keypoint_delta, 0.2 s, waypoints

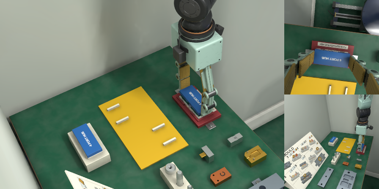R 74 940 860, -1 100 1, 48 1 -88, 103. Camera 996, -6 73 68, 100 8 0

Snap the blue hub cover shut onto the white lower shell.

R499504501504500490495499508
